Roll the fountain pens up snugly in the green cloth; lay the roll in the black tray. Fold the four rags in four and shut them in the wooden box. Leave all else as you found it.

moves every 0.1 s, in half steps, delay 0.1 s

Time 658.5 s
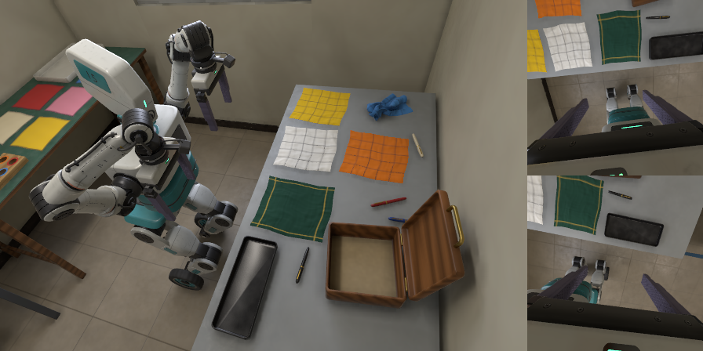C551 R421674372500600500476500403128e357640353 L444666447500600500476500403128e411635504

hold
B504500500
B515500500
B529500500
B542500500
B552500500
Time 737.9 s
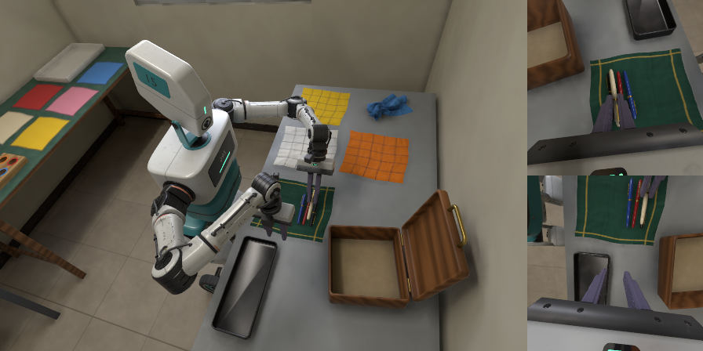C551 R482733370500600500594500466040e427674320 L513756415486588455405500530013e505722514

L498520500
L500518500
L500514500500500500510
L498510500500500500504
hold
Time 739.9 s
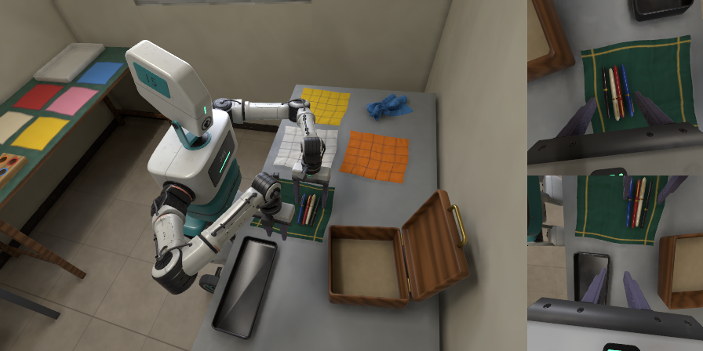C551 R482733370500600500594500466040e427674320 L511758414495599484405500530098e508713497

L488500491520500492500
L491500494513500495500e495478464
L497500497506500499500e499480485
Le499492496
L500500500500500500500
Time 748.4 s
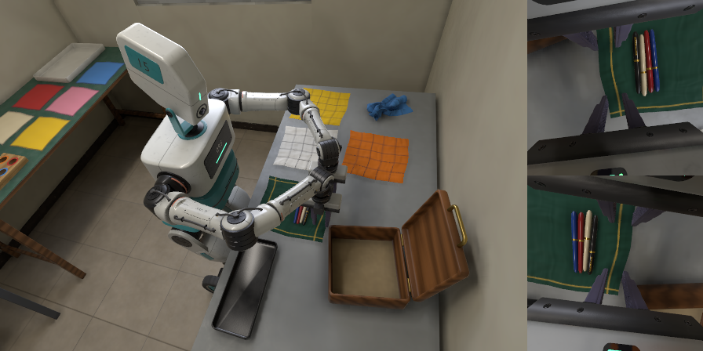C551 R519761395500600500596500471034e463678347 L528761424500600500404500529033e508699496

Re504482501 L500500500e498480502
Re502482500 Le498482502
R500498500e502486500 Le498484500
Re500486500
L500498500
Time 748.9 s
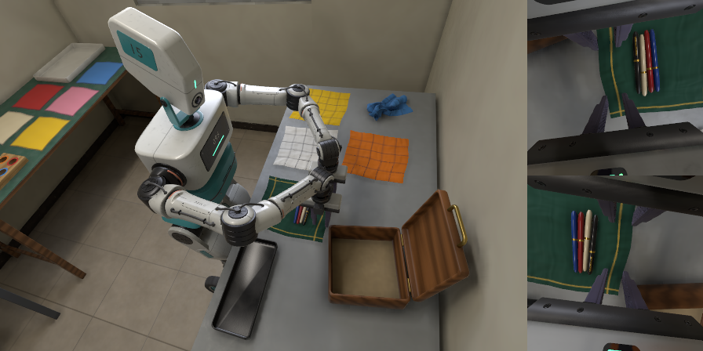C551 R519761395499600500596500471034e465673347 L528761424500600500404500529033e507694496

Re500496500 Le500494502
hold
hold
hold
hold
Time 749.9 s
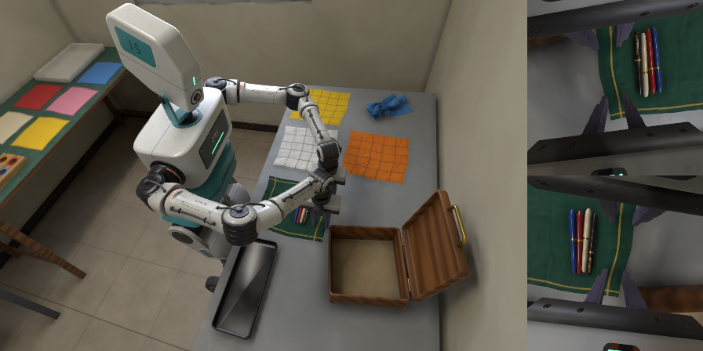C551 R519764395500600500596500471034e465673348 L528764424500600500404500529033e507694496

R498514500 L500514500
R500508500
hold
R500502500500500500497
L500502500500500500497
hold
R500502500500500500496
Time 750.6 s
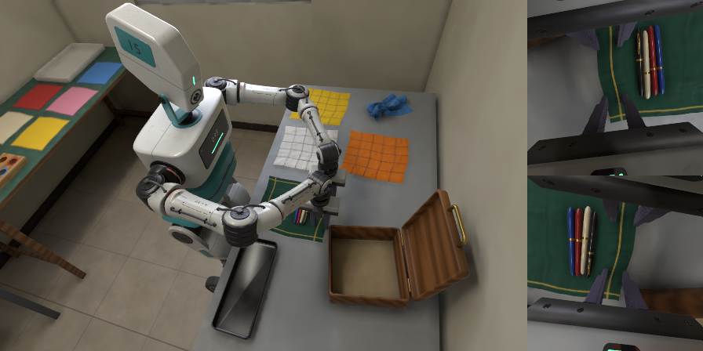C551 R519766395501600500596499472034e465675347 L528766424500600500404500529033e507696496

L500502500500500500508
hold
hold
R498502500500500500497 L498502500500500500497
R496502501500500500505 L496502501
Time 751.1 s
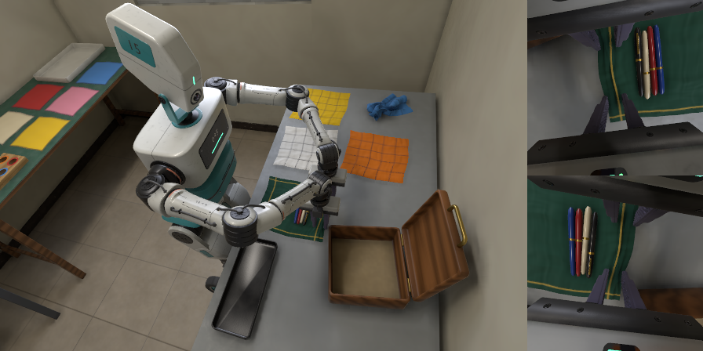C551 R519766395501600500596499472027e465675347 L528766424500600500404500529031e507696496

R496502501500502500506 L494502501500500500495
R496502501500502500505 L493502503
R494502501500500502505 L495502503500500502495
R493502503500498502505 L495502503
R493502503500500500505 L496502501500500500495
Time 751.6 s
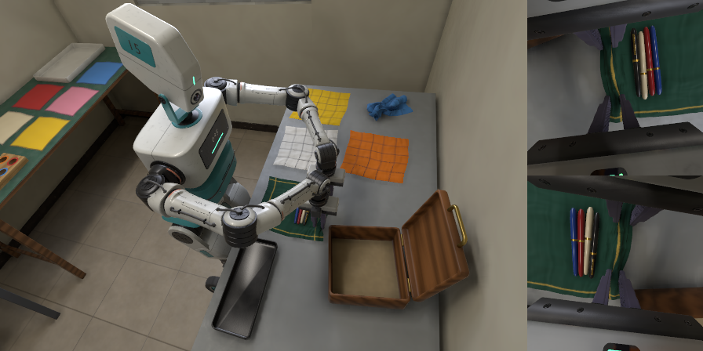C551 R517766395500600500596500471015e465675347 L527766424500600500404500529022e507696497

R493502503500500500505 L494502501
R496502501500500500506 L494502501500500500495
R496502501500500500505 L495502503
R494502501500500500505 L495502503502500500497
R494502501 L494502501
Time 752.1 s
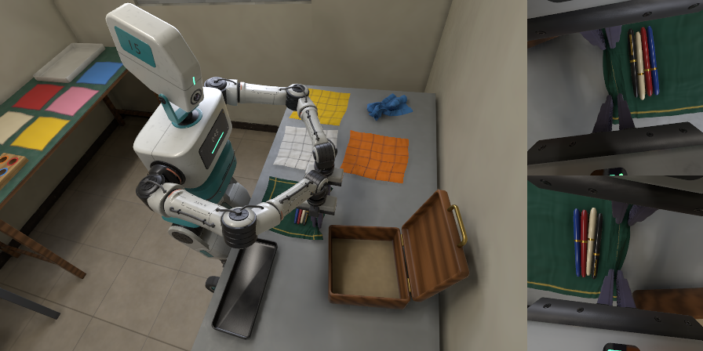C551 R516766396501600500596499471007e464674346 L525766425500600500404501529008e507696498

L496502501500500500497
hold
R500502500
R500502500500500500505
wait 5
R498498500500500498500 L500498500500500498500
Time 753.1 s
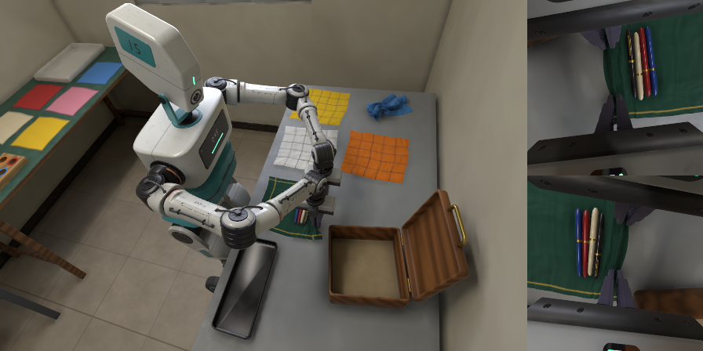C551 R515766396501600500596499471007e464674346 L524766425501600500404501529007e507696498

R498492502499500496500 L498492502499500496500
R496484501496500491500 L494484501496500491500
R494478501494500489500 L491478502495500487500
R491478502495500485500e488468489 L489476502495500485500
R489478504495500483500 L489478504495500483500
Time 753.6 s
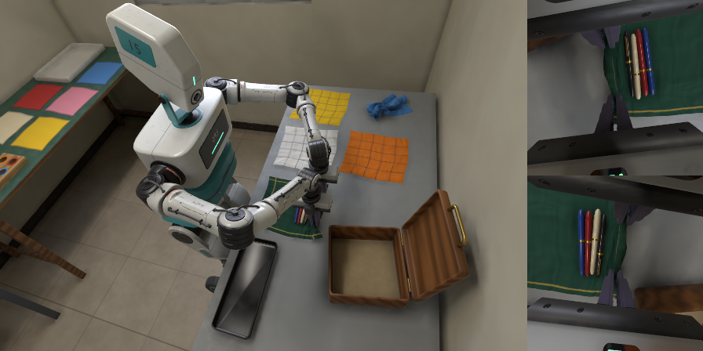C551 R514763396507600498596492471007e463671344 L523763425507600498405508529007e507695501

R485480505494500480500 L487480505494500480500
R483480505494500478500 L482482506492500480500
R482484506492500478500 L480484506492500480500
R482486506492500480500 L482488506494500478500
R482492506492500480500 L482492506494500478500
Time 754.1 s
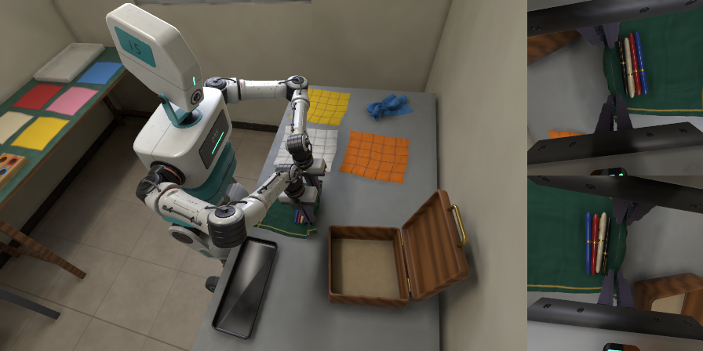C551 R510758397527596492592472472007e459663342 L519758426526596491408527528007e507693507

R481496504492500478500 L482496506494500478500e499498504
R481500504492500478500 L482500506494500478500e500500502
R483500505492500478500 L485500505494500478500
R485504505492500480500 L484502507492500478500
R484504507492500478500 L482504506492500478500
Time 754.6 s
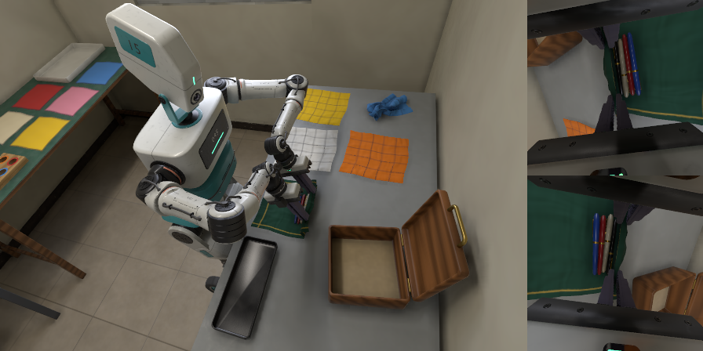C551 R505756399547587486584451475007e460661344 L514756428546588486416548526007e507693509

R482504506492500478500e520510529 L482506506494500478500
R483504505492500478500e522514531 L485504505494500478500
R485506503492500480500e522520531 L487506503494500478500
R487508503494500482505e520526529 L487508503494500480500
R491508504495502485500e519528527 L489508504495500485500
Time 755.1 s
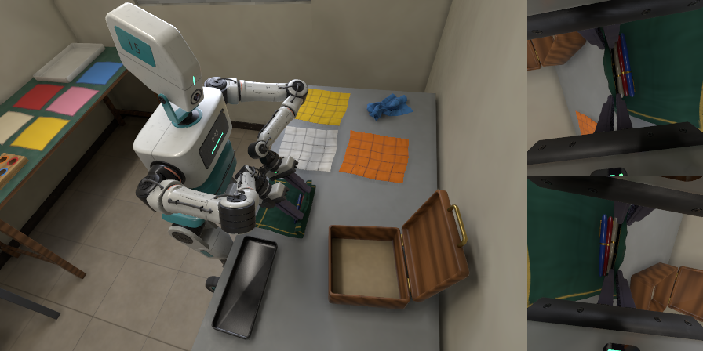C551 R500758400564575481572434479007e465665351 L510758429563575481428566522007e506698506

R491506502495502487500e517522526 L491506502497500487500
R493504503496500489500e512518521 L493504503496500491500
R495504503497500493500 L496504501497500493500
R498502502499500496500
hold
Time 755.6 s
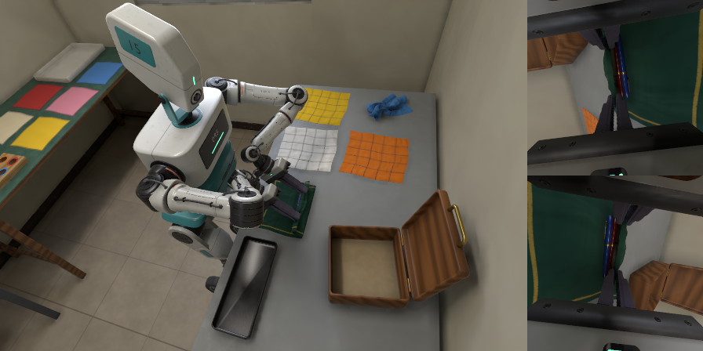C551 R498759401572566478563425481006e469671357 L507759430572566478437575519007e505702503

hold
hold
R504496499500500500512 L502496498500500500512
R507492495500500500524 L507490497500500500524
R509490496 L509488498
R509490498500500500536 L509490498500500500536
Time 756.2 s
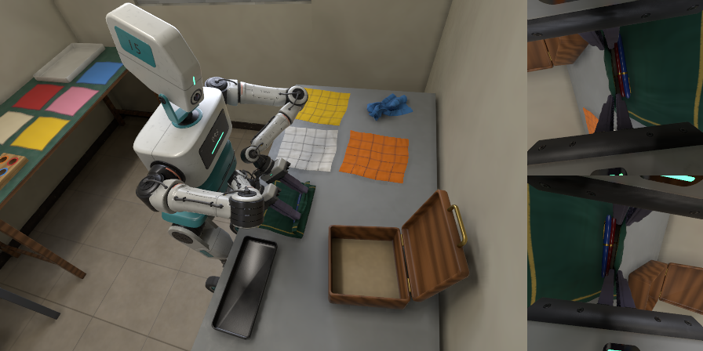C551 R499758401572565478563424481006e469671357 L508758430572566478437575519007e505702503

R509490498 L509490498
R509490498500500500517 L509490498500500500512
R509490498 L509490498
R509490496 L509492498
hold
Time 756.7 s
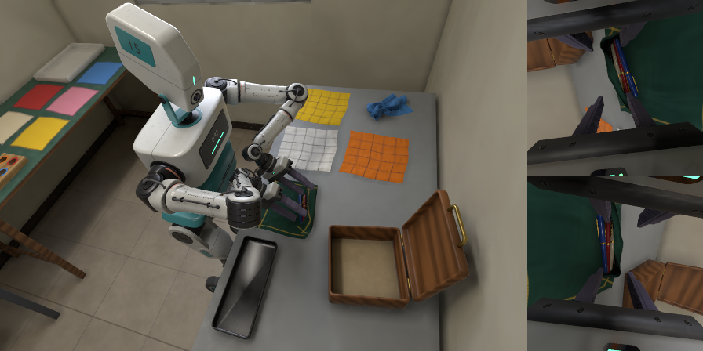C551 R501756400572566478563424481055e468668355 L510755429571566478437575520055e506699504

hold
hold
hold
hold
hold
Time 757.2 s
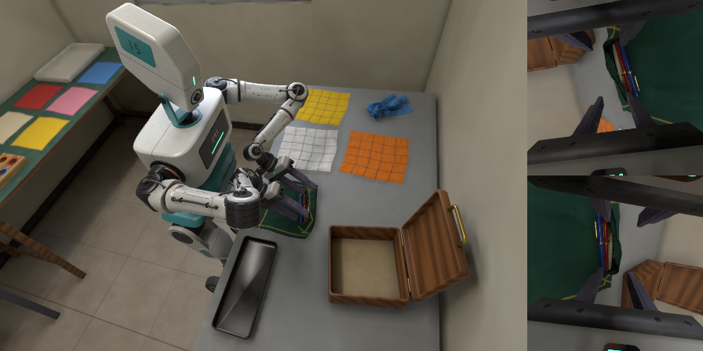C551 R502755400572565478563424481055e467667355 L511755429572566478437575519055e506699504

hold
hold
hold
hold
hold
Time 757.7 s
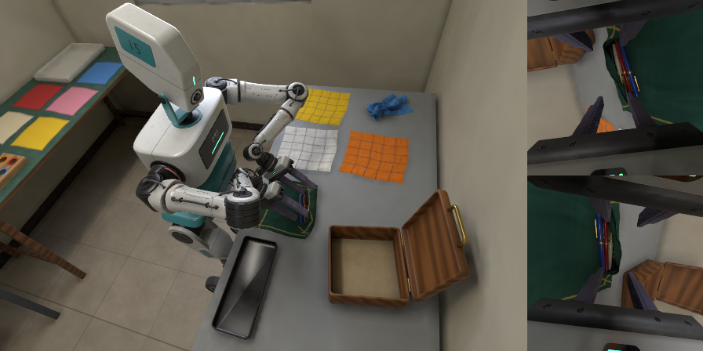C551 R502755400572565478563424481055e467667355 L511755429572566478437575519055e506699504

L489486506
L477474511
L479474512499500506500
L485482511501500515505
L492490510501502523500
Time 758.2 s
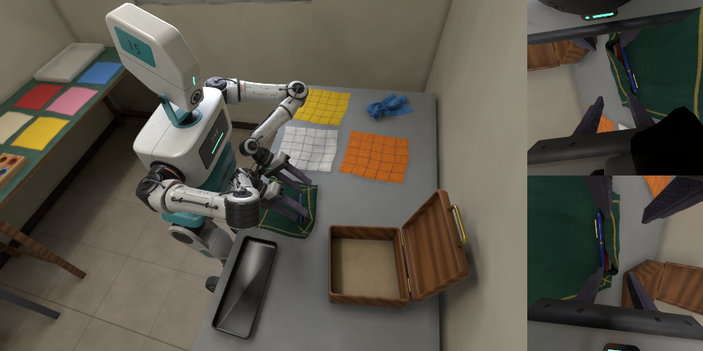C551 R502755400572565478563424481055e467667355 L507750431569569478434573519055e506698505

L494496509502504531508e500474549
L496498509501504535500
L498498508501504535503
L498500508503504535500
L498500508503506535503
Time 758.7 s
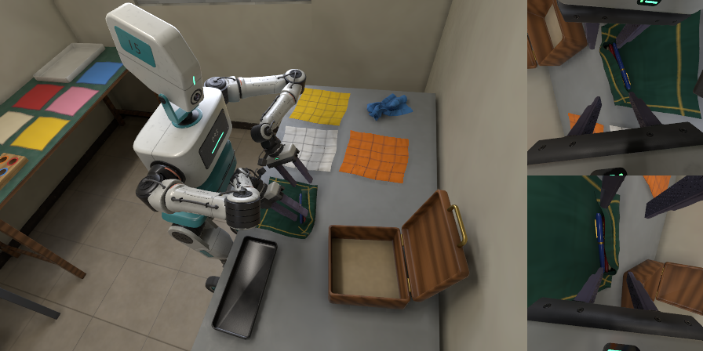C551 R502755400572565478563424481055e467667355 L506749433545586477416550522066e505692517

L501500506501504535500
L503500503501504535503
L506500501501504535500
L508500500501504535500
L510500500502504531500
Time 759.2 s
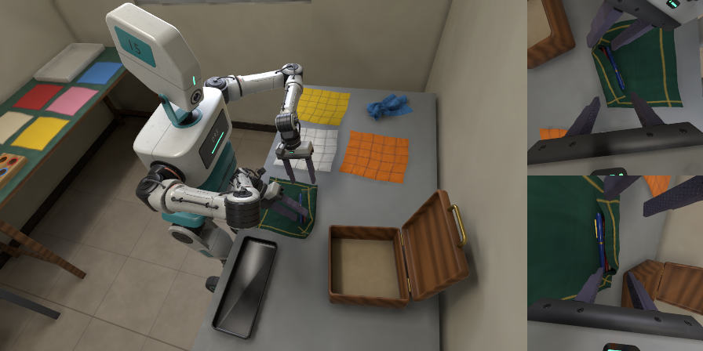C551 R502755400572565478563424481055e467667355 L507749434513596476406519527072e503690525

L511500498500504527503
L509500498500502520500
L509500498499500512500
L504500499
L500500500500500502500
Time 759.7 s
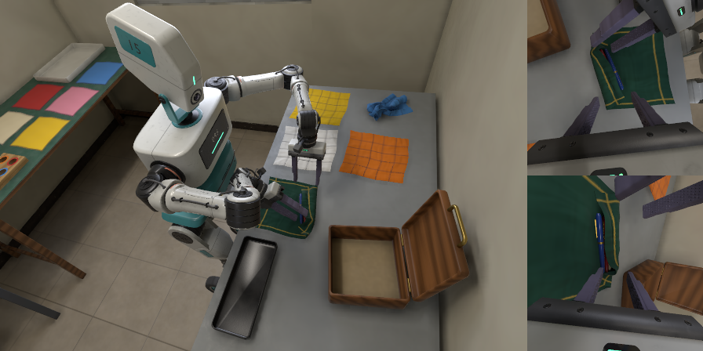C551 R502755400572565478563424481055e467667355 L509749434493597476404500529075e503691524

hold
hold
R491490502 L500500500500500498503
R482478506e499482504 L500500500500500498505
R478470508e498476508 L500500500
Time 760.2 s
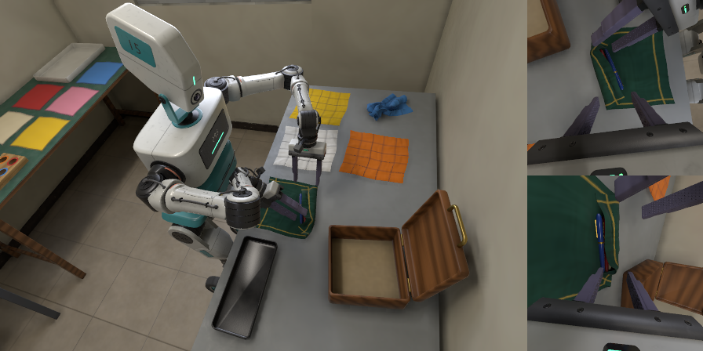C551 R501753400572565478563424481055e467667355 L509749434493597476404500529075e503691524

R476468509 L500500500500500500503
R483480505503506503500
R492494500509514506500
R497500497511520506500
R497502497513524507497 L500500500500500500505
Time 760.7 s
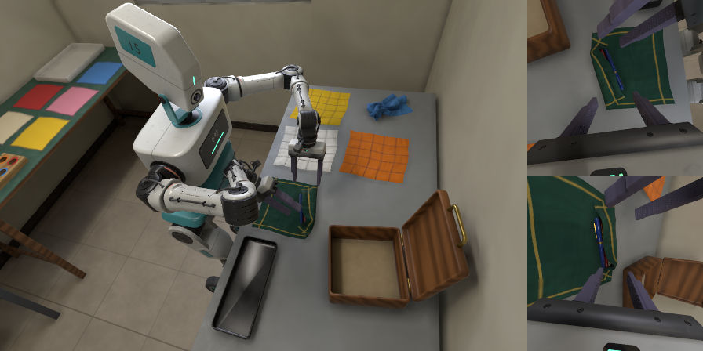C551 R496748401569568476563427474055e467663355 L509749434493597476404501529083e503691524

R497504497515528507500
R497504497516528510500
R498504500518528510500
R496504499518530510500
R497504497516530510500 L500502500
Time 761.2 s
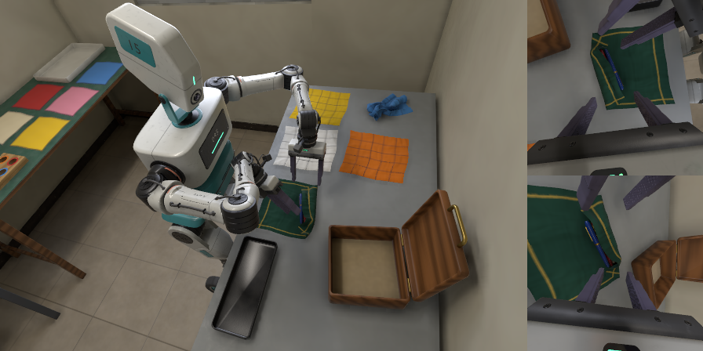C551 R495749401555578471559439447052e466667352 L509749434493597476404501529088e503691524

R498502498517528508500 L500506498502500500503
R500502498517528508500e495508487 L501510496
R500504498516530510500 L499510494
R500504498516530510497 L499512494
R500502498516528510500 L501514494
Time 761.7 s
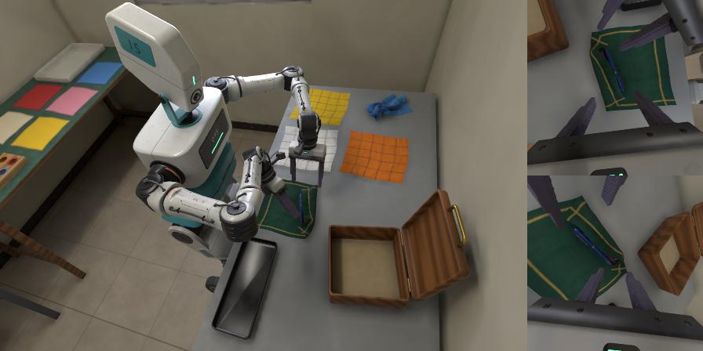C551 R495750400539587470545454424052e465670348 L509751433493597477404500529091e504692523

R502502498517528508500 L502514492
R504502499517530508496 L500516492
R507502497518530510500 L500518492
R509502498518528510500e490506481 L500518492
R509502496517528508500e491502486 L500516490
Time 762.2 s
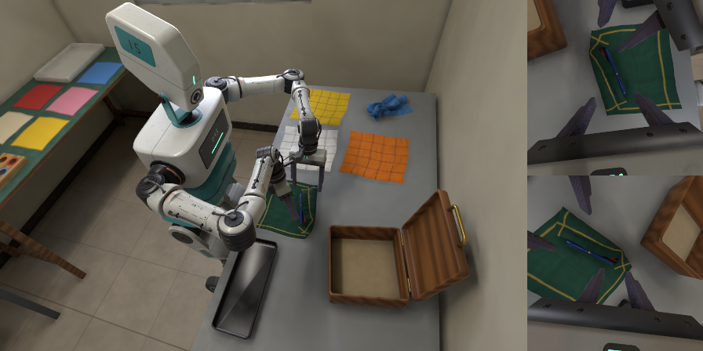C551 R496750399523594476524471407048e463673344 L509755431493597477404500529091e504694521

R511502496517530508500 L500516490e502504492
R513502497516530510500 L500516492e501502494
R515502495516528510497 L500514492e501502496
R515500495515526507500 L500516492
R515500495515524507500 L500518492
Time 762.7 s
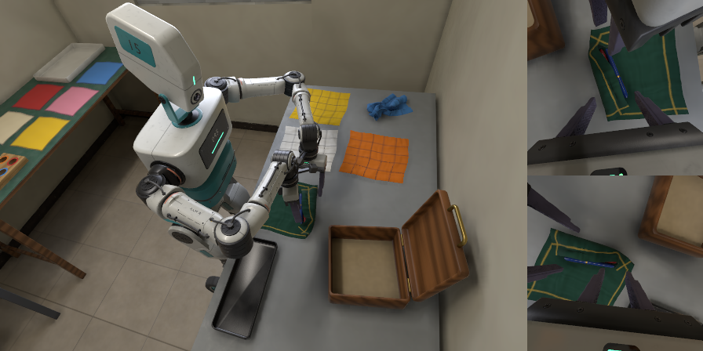C551 R500751398509599487499487401048e461676340 L509760428493597477404500529091e504695519

R515502495513522507500 L500516492
R515502495511520506500 L500514492
R513500495509516504500 L499512494
R511500496507514504500 L501510494
R509500498505510503500 L501508496
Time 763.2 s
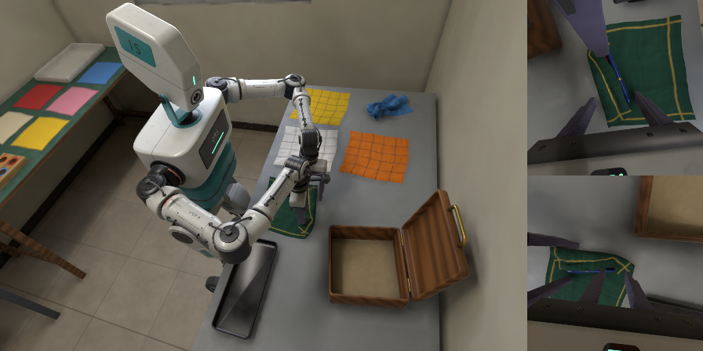C551 R504751397502600497481497402045e459678338 L509764426493597477404500529091e504698517

R509500498503508503500 L500506498
R504500499502504500500
hold
L500500500
hold
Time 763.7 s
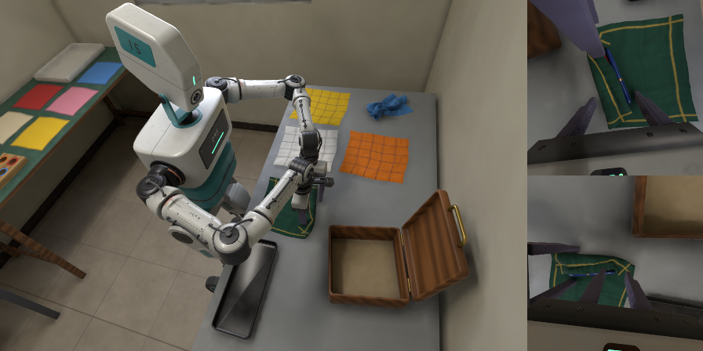C551 R505751397500600499476499403045e459679338 L509765426493597477404500529091e504698516

hold
R502508500
R504516501500500500497 L502500498
R503524503
R505528505 L504500499
R505530503 L504500499
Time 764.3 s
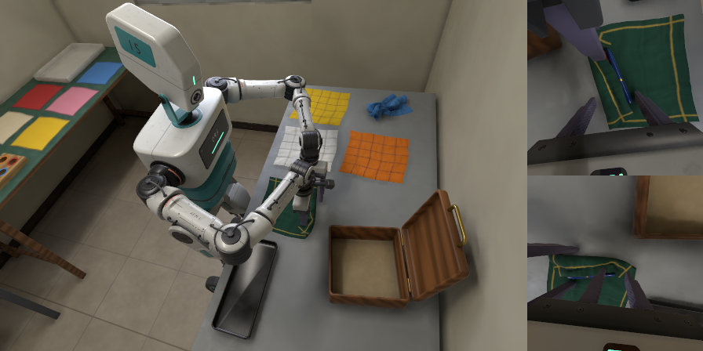C551 R506755397500600499476499403045e460681338 L510765426493597477404500529091e504698516

R508530502 L504500499
R505526503 L504500499
R503518503500500500495 L506500499
R502508500 L506500499
R500504500500500500495 L505500497
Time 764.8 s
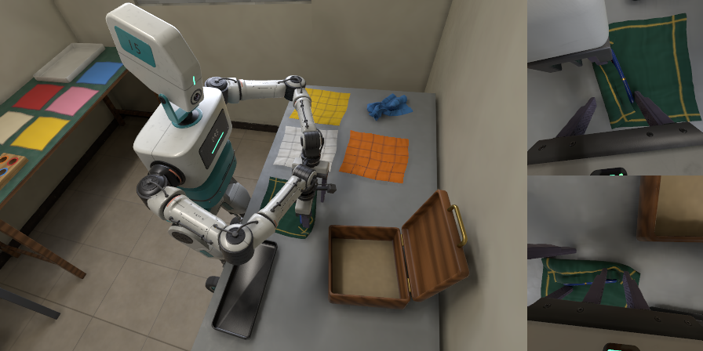C551 R507761398500600499476499403037e461685340 L511765425493597477404500529091e504698516

L505500497
R500500500500500500495 L504500499
hold
R500500500500500500495
hold
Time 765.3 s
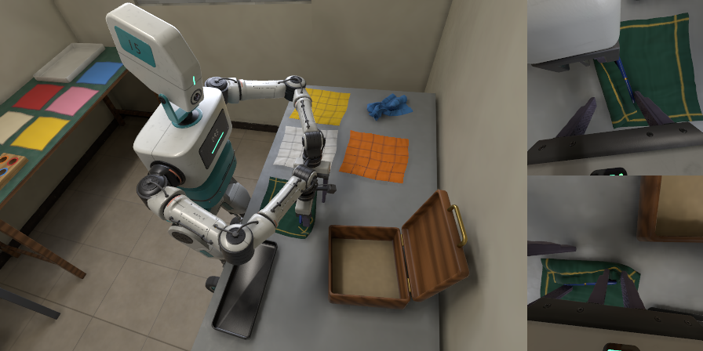C551 R507761398500600499476499403022e461685340 L512765425493597477404500529091e504698515

R500500500500500500495
L502500500
R500500500500500500496
hold
hold
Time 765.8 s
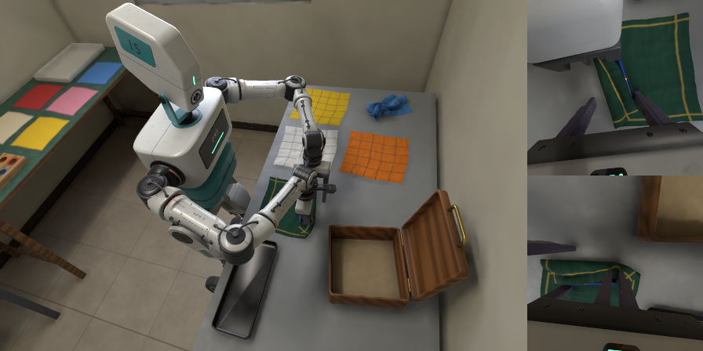C551 R507762398500600499476499403013e461685340 L512765425493597477404500529091e504698515

hold
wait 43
R500500500500500500496
hold
hold
hold
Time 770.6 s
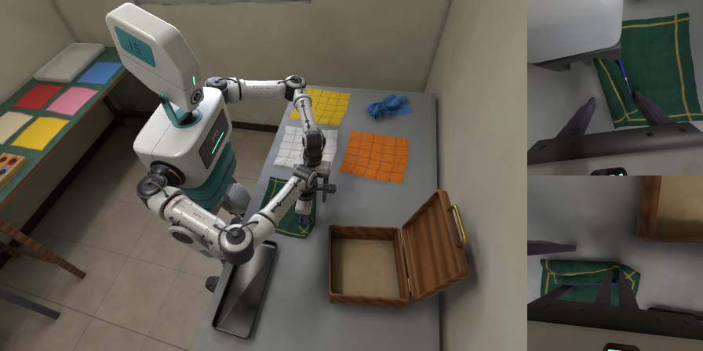C551 R507762398500600499476499403013e461685340 L512765425493597477404500529091e505698515

hold
R500500500500500500497
hold
R500500500500500500504
R500500500500500500497
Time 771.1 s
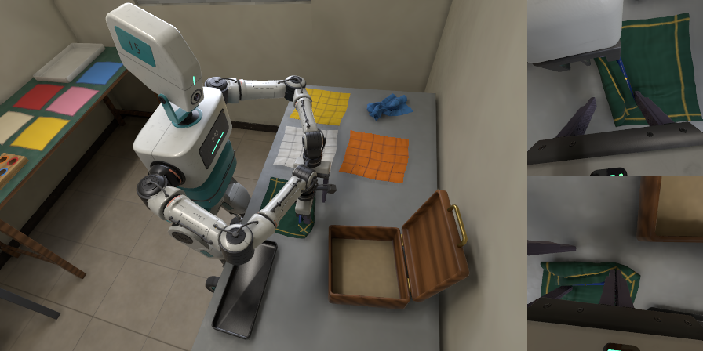C551 R507762398500600499476499403003e461685340 L512765425493597477404500529091e505698515

hold
hold
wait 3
R500500500500500500505
hold
hold
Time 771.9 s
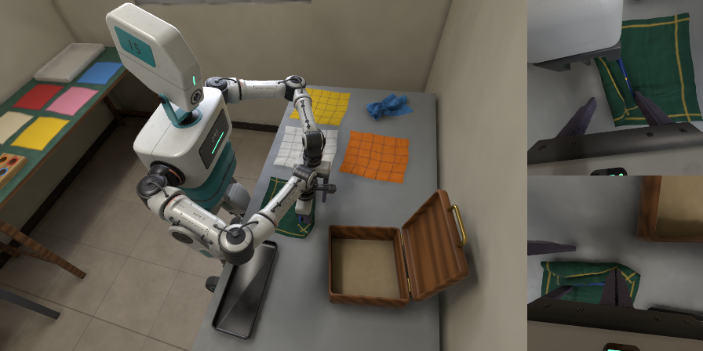C551 R507762398500600499476499403002e461685340 L512765425493597477404500529091e505698515

hold
hold
R498498502500500498500
R496498501499500494500
R492496500498500491500
R490496500496500489500
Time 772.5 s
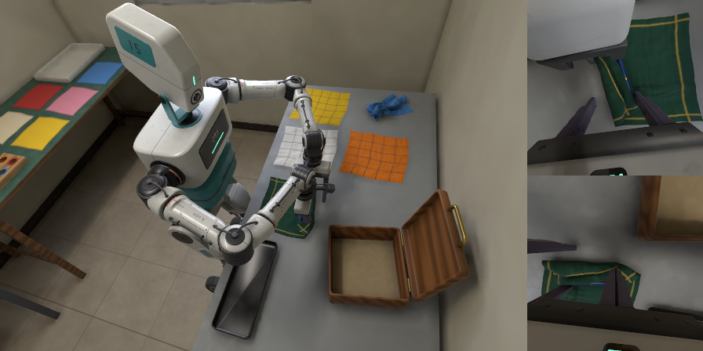C551 R507761398502600499476500403002e460685339 L512765425493597477404500529091e505698515

R488496499497500487500
R484496501495500485500
R484498501495500485500e490490488
R483498503495500485500e491486486
R481500502497500485500
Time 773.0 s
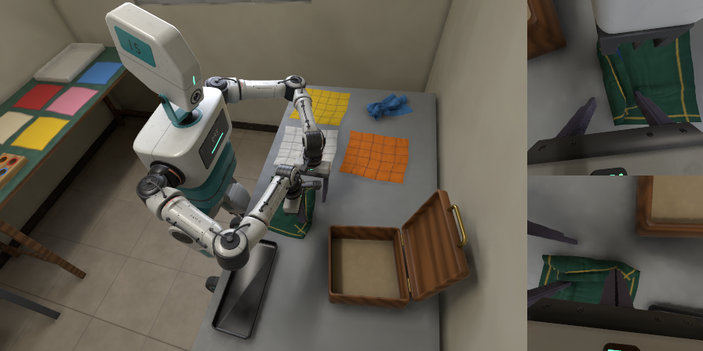C551 R503760398515599495476499403002e458683336 L512765425493597477404500529091e504698515

R482500500495500485500
R482498500495500485500
R479500502495500485500
R481500502497500487500
R483500503498500489500
